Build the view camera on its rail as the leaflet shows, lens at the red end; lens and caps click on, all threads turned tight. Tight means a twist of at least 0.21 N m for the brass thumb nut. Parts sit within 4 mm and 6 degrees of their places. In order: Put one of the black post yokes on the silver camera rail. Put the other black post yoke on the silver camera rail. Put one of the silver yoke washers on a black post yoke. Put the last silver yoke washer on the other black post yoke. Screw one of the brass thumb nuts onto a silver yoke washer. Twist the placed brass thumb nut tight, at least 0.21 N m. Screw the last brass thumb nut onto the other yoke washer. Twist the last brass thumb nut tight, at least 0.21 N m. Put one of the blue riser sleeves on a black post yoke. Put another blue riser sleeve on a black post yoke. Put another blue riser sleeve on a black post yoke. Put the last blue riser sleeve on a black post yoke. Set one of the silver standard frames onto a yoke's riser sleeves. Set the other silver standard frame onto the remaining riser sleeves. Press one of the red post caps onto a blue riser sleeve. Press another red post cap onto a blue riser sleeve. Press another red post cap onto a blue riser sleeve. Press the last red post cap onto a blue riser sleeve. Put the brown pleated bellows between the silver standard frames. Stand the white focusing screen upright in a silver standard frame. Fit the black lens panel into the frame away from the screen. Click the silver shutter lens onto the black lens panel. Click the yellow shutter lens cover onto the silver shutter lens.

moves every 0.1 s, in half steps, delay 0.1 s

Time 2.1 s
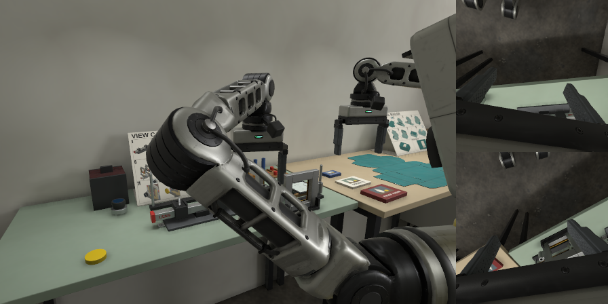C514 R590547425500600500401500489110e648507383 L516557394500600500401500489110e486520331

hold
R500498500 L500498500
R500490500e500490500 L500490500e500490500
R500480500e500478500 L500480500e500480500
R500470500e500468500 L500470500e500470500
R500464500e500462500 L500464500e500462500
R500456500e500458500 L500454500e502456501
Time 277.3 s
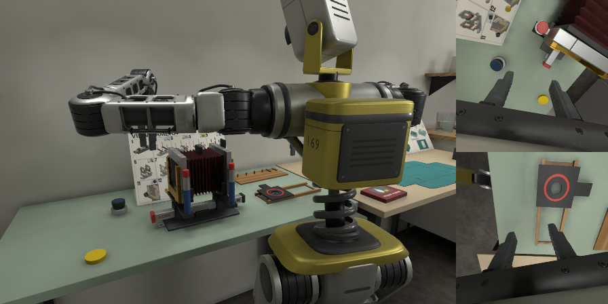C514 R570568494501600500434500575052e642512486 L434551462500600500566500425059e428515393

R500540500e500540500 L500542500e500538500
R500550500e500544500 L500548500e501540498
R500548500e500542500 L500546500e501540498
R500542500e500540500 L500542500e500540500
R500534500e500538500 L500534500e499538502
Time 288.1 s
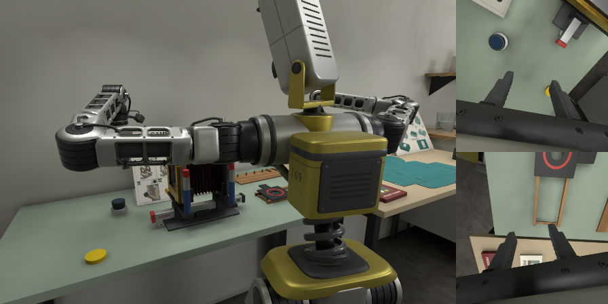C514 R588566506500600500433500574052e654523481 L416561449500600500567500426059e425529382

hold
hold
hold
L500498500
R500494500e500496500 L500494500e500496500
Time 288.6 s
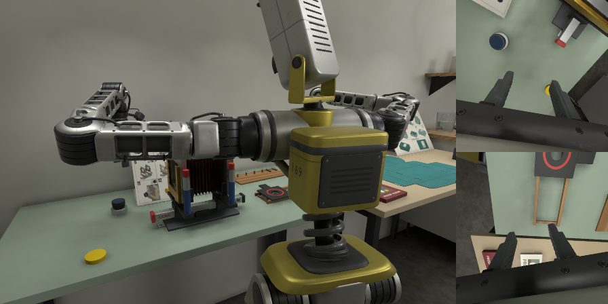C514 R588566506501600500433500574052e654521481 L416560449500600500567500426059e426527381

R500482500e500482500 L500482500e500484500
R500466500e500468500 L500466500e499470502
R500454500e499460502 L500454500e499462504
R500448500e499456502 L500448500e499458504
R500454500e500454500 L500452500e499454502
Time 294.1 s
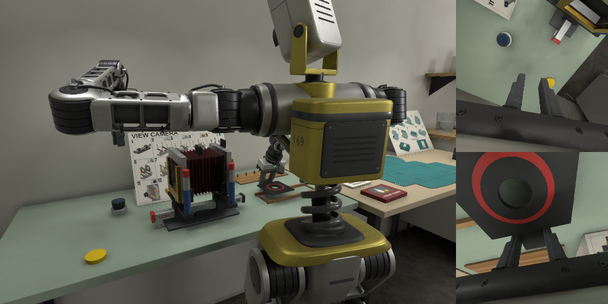C514 R541604520483593534410500456035e618530497 L416545449500600500567500426023e426512381

R460394470501478509500
R447396459500472511500 L506500502499498497500
R437400451500468511500 L538506512501486481500
R432404447502466511500 L573510527501474464500
R429406445506464513500 L600500542502466449500
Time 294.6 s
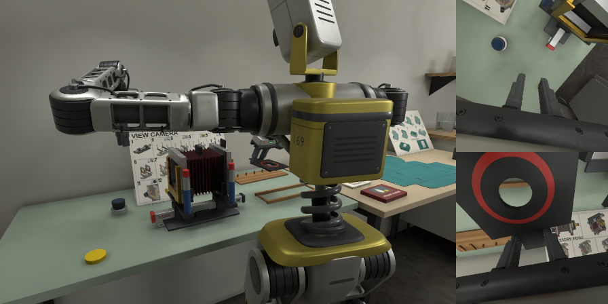C514 R528576509468590529423493436035e618517499 L421546451509600500572494431023e425512382

R429408445505466515500 L611484550500462442500
R426412442507466515500 L608464553492464437500
R424414440509464516500 L599450554482470435500
R423418439510464514500 L589444553470476437500
R420422436511464515500 L582442550463480439500
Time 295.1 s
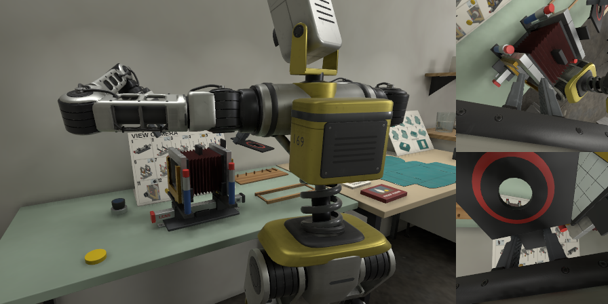C514 R508551494448583521449490414035e608508499 L449538465559581502574447458023e423514393

R415432432514462518500 L579448547457484443500
R412444428516462519500 L574456541456488447500
R420458436516466519500 L569474528465492461500
R433474445515472516500 L557492513477496476500
R463488469509484510500 L535500503489498489500
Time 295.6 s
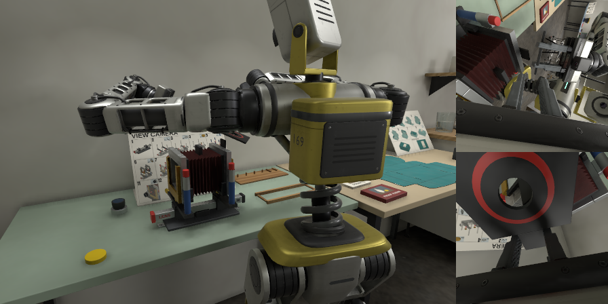C514 R486536476430571512481498402035e592503498 L469527475588545488545411491023e423519411

R489496489
R500500500499500502500
hold
hold
hold
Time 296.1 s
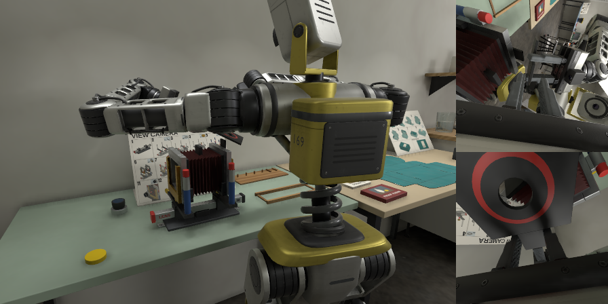C514 R483536473427568510486500401035e589503497 L472527475590543487542410494023e423519412

hold
L516508497501500498500
L534516496
L541520494
L539518493
L532516495e498494493
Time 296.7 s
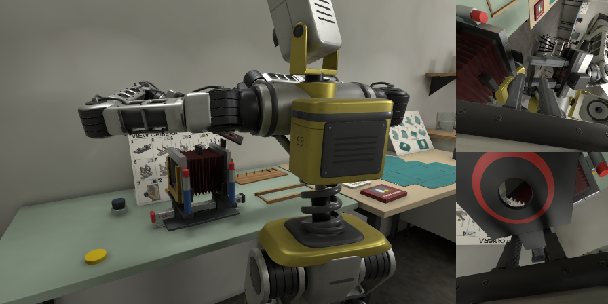C514 R483536473427568510486500401035e589503497 L478530474590542487542409494023e423520410

L523512496
L511504498
hold
hold
L500500500500500500477
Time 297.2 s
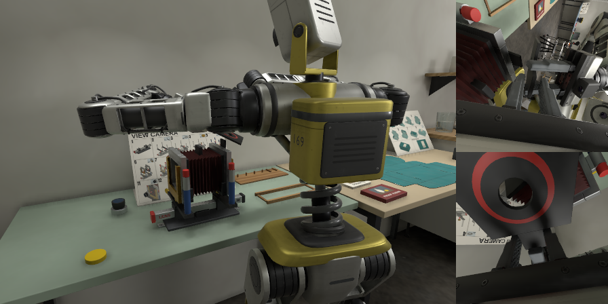C514 R483536473427568510486500401035e589503497 L483532473590542487542409494023e423519410

hold
hold
hold
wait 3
Le502518501
hold
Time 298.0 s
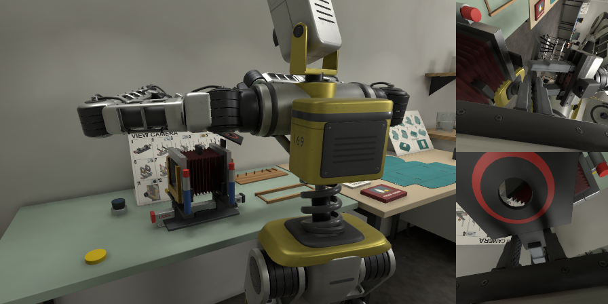C514 R483535473427568510486500401035e589503497 L483532473590542487542409494005e423519410

Le503526503
Le504530506
Le505534504
Le505530508
Le507534509
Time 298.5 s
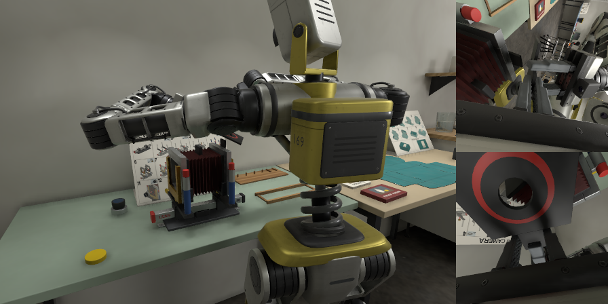C514 R483536473427568510486500401035e589503497 L483533473590542487542409494005e424527411

Le509538510
Le512542513
Le514544514
Le517548517
Le522550521
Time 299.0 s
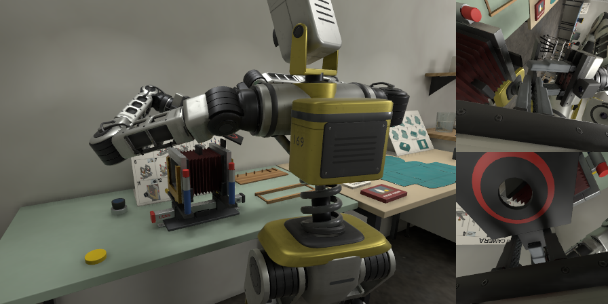C514 R483536473427568510486500401035e589503497 L483533473590542487542409494005e426537414

Le520542520
hold
hold
hold
R500500500500500500519
hold
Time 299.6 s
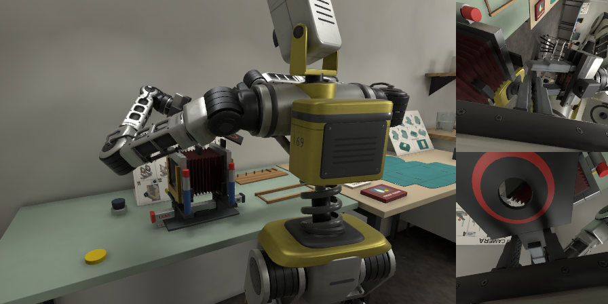C514 R483536473428568510486500401035e589503497 L483533473590542487542409494005e430545417

hold
hold
R511490498
R531472497
R551456496494506500500
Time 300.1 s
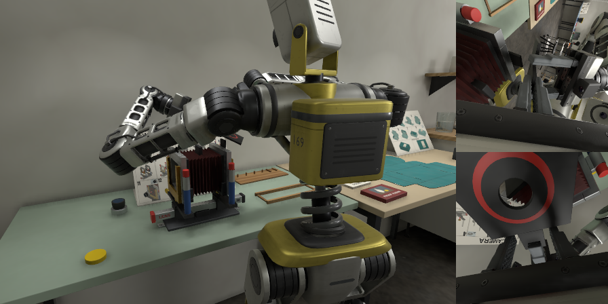C514 R484535473428568510486500401054e589503497 L483533473590542487542409494005e430545417

R563450496484520498500
R565460499471536498500
R557476502459550495500e535476498
R549488506453558495500 L500494483512504502500
R545494506454562498500 L498484448534512511500
